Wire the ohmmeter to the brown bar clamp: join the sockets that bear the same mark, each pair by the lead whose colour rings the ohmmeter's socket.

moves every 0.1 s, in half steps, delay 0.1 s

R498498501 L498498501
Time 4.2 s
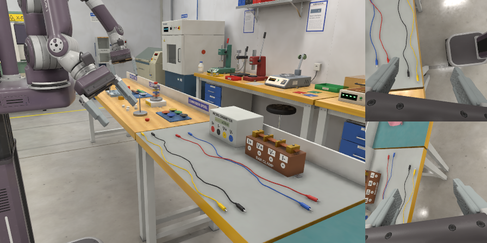C517 R458550426565573480440535428094e404443458 L431548583523590463403518483094e377444581

B502498500
B506492500
B512484501
B518476501
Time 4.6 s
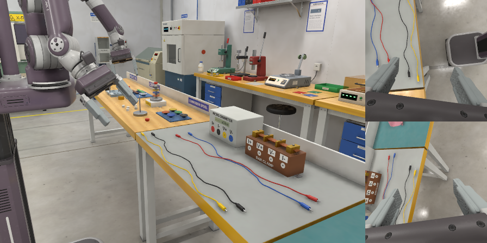C517 R459549426566573480440535428094e405443457 L432548582523590463403518483094e379444580

B524468501
B529461501
B534456501
B537452501
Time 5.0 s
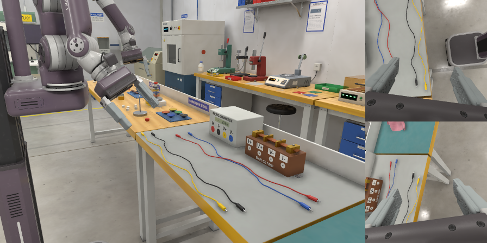C517 R477550418566573481440535428094e420443450 L449548574523590463403518482094e393444573

B540449502
L500500500 B541446502
B542444502
B542444502
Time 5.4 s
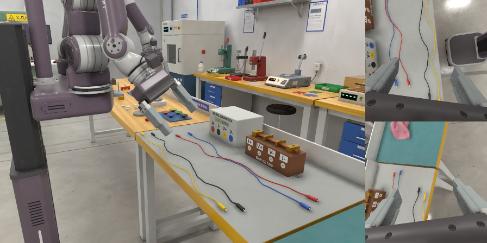C517 R502550406566573481440535428094e445443439 L474548563523590463403518482094e417444562

B542446502
B539449502
B536453501
B531459501
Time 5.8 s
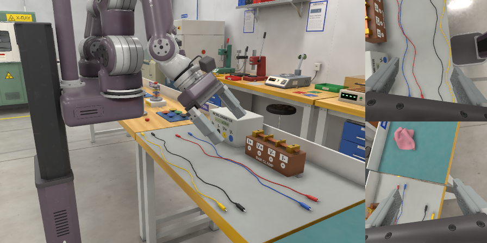C517 R530550394565573481440535428094e472443426 L500548551523590464403517481094e443444549

B527465501
B522471501
B517478501
B510486501
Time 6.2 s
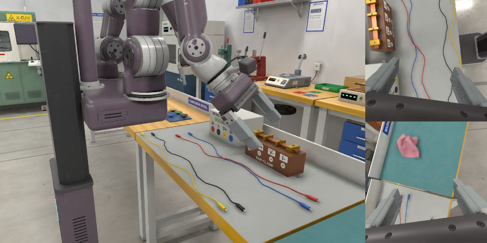C517 R546550387566573482441535427094e489443419 L516548543523590464403517481094e461444541

B504494500
hold
hold
hold
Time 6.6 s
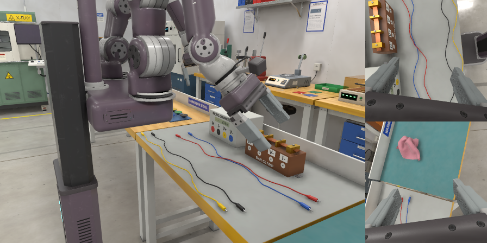C517 R548550386566573482441535427094e493443417 L518548542524590464403518481094e465444539

hold
hold
hold
hold
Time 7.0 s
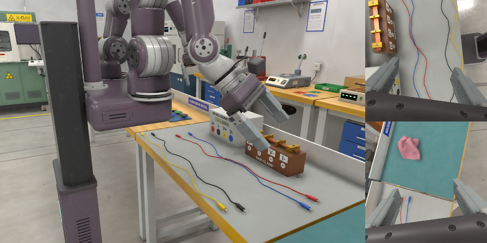C517 R548550386566573482441535427094e494443416 L518548542523590464403517481094e465444539

hold
hold
Re491506510 Le500498500
Re485510520 Le500496500
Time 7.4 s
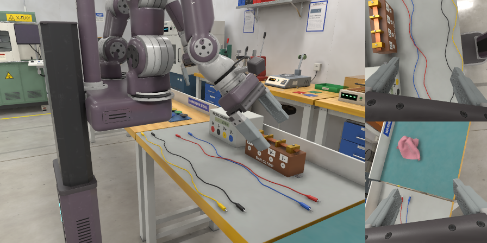C517 R548550386566573482441535427094e494443416 L518548542524590464403518481094e465444539

Re480514524 Le500496500
Re480514524 Le501496502
R499500503500500500460e483514522 L497502503500502500460e503496501
R505506511501498502460 L493516514501510502460
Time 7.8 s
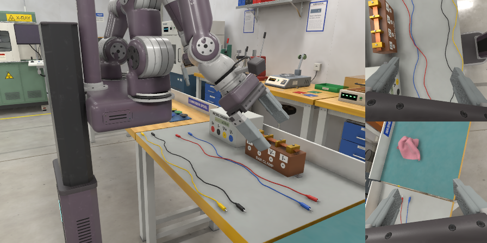C517 R548550386566573481441535427094e490446421 L518548542523590464403518481094e465444539

R513512520503498503460 L489530526502520506460
R522520530505498507478 L485542535505528507475
R527524537505496507500 L482548540505532507500
R528524540505496507500 L482548540503536507500
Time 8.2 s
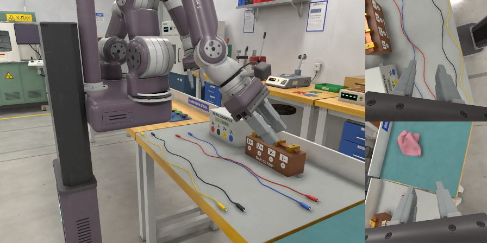C517 R552553391564576484441535427036e491448422 L515555548514592463401514497036e470447544

R525524539505498507500 L482544538505538507500
R523526538505496507500 L483542536506536508500
R524526535505496507500 L483540531506536508500
R527526537503498507500 L484536529505536507500
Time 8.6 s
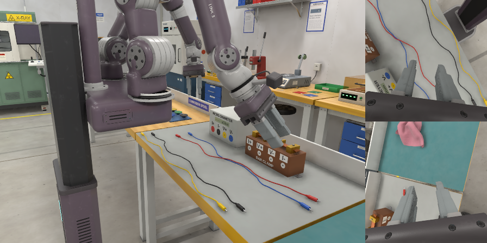C517 R558559399560579488441534427036e496451423 L512565556499593463403508524036e477455551

R525526537503498507500 L486534528505536507500
R525524537503496507500 L486534528503536507500
R524524535503496507500 L486534528503536507500
R524526535501498508500 L485532526503536507500
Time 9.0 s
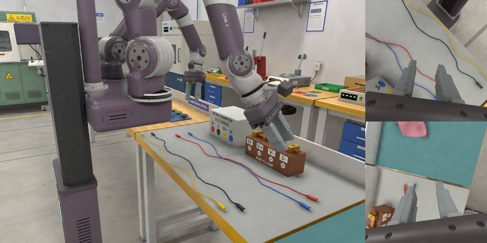C517 R564565407555583491440532427036e502455425 L509573562484593467413503550036e483463556

R523526534501498508500 L487530525505538507500
R524526535501498508500 L489528524505538507500
R524526535501498506500 L488528523503536507500
R524526535499498507500 L488528523503536507500
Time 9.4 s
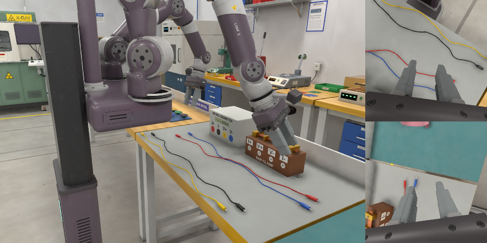C517 R570571414550586492439529426036e508460427 L507579568471592475430498572036e488470557

R524526535499498507500 L488528523503536507500
R522528536499498507500 L490526522503536507500
R522526536499498507500 L490526522503536507500
R521526534497500508500e504548520 L489526520502538506500e511516500
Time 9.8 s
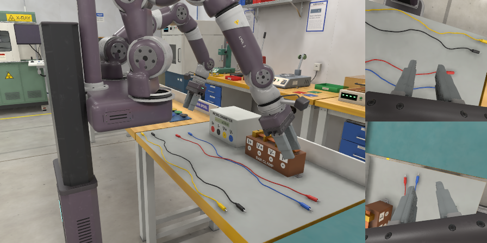C517 R575578422545589492438524425036e507470432 L505586573461591485452493587036e492477558

R523526534496500506500 L491526519502538506500
R523528534494498507500e533528516 L493524520503536507500
R523528534494498507500e537526519 L493524518503536507500e511516495
R523528534493500505500 L493524518503536507500
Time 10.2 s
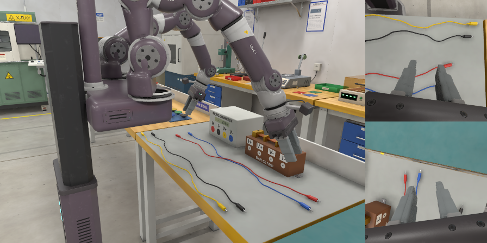C517 R581584429539591489437517424036e510479436 L503591577454589498478491597036e496482557

R520528533495500504500 L493524518503536507500
R520528533493500503500 L492524517501538508500
R522528532493500503500e537530525 L492522517501538508500
R522528532493498503500e541526526 L494522518503536507500
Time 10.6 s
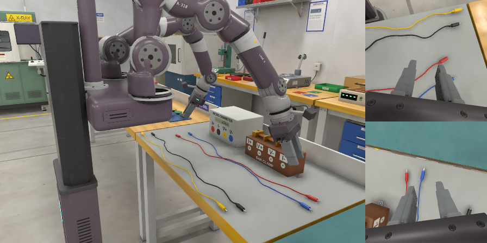C517 R586591436536592484437511423036e517486440 L502597581450586512506489599036e499487556

R522530532490498502500 L496522517502536506500
R522530532489500500500e532534530 L496522515501536506500
R520528533490500498500 L496520515501536506500
R520530531490500498500 L495522513503538507500
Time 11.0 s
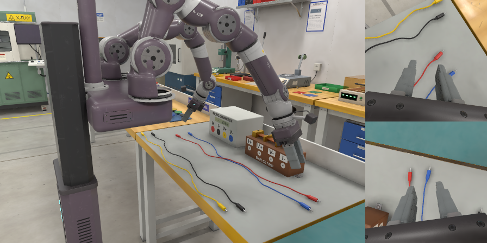C517 R591597443534591477437504423036e524492446 L502602585451583526533490594036e501491554

R520530531488500497500 L497522512503538507500
R520530531487500495500 L498522512501536508500
R520530531488498492500 L498522512501536506500
R518532532488498492500 L498522510501536506500
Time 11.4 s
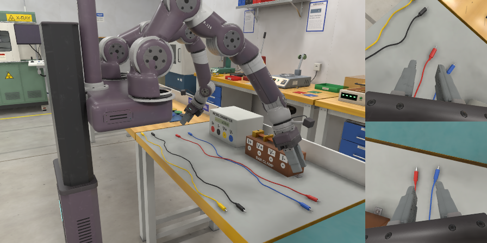C517 R596605450536588469437499423036e528502453 L501607587455580540557492581036e503496552

R517532530489498489500 L498520510501536508500
R514530529489498485500 L498522510501536508500
R511528526489498485500 L499522509501538506500
R508526525491496484500 L500524504501538506500
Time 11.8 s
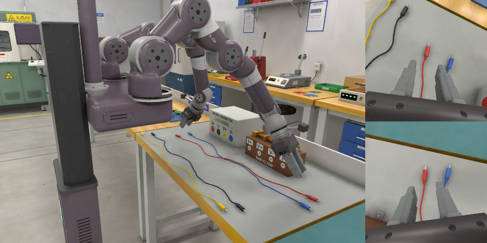C517 R600612456543582462437497422036e529514459 L501612590463578551578496563036e504500551

R507522521493496483500 L502522504501534506500
R504516514496496486500e503520516 L502518504502528506500
R501510508498498490500e508506514 L499512503502520504500
hold
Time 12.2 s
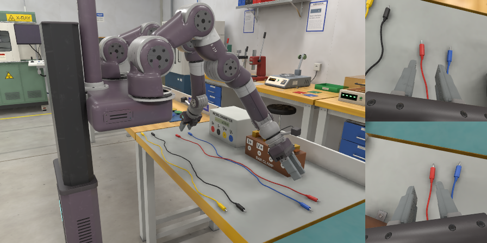C517 R602616460552575459439499421036e529522463 L502617591472576559590500543036e504504550

L497500499
R498496501
hold
hold
hold
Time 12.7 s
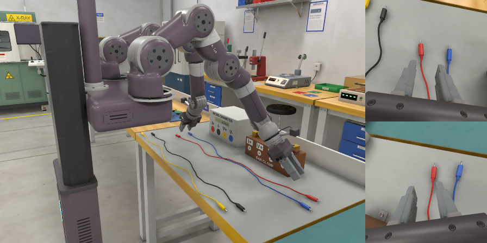C517 R602617461553574459439500421036e529522464 L502617591473576559591500541036e504505550

R497498497 L497496499
R497496497
hold
hold
R498500496 L494500502
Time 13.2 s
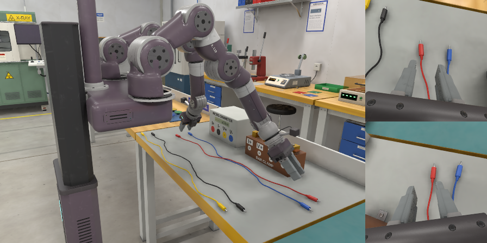C517 R601616461553574459439500421036e529522463 L502617591473576559591500541036e504505550

R509508481500510500500 L484508518500494500500
R521516463500520500500 L473516533500486500500
R527522456500528500500 L465524541500478500500
R524526459499530498500 L465532541500474500500
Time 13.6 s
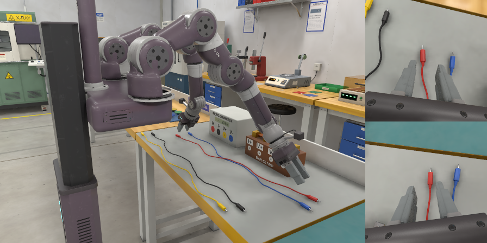C517 R605619455548575454431500427036e532525463 L498619596469576557588500548036e503507553

R520538465501526497500 L470542537500478500500
R516546471502518499500 L475550528500486500500
R509538481500508500500 L485538515
R501524493 L493522503
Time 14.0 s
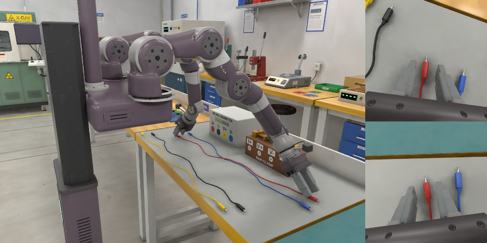C517 R609628449540575447420500440036e538536461 L492629603461576552580501559036e499517561

R499508498e513498505 L497508499
hold
hold
R498502501500500500464 L499506498500498500464
